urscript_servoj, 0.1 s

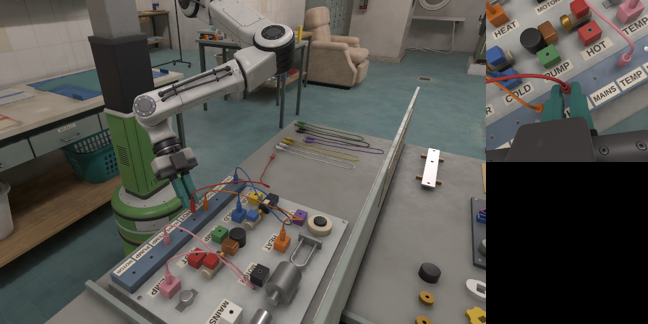R joints 17 76 112 108 -32 -90 -115, 584 -407 86, 60 -23 -77, -36 -93 0, 12. Torso joints 564. Base. Camera 1001 -837 535, -45 73 -50, 85 52 -1
servoj([0.2990, 1.3189, 1.9591, 1.8790, -0.5551, -1.5699, -2.0078])
rq_move(224)
set_torso([0.564])
set_base([0.000, 0.000, 0.0000])

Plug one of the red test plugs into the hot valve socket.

servoj([0.3074, 1.3009, 1.9761, 1.8552, -0.5389, -1.5597, -2.0219])
rq_move(255)
set_base([0.000, 0.000, -0.0004])
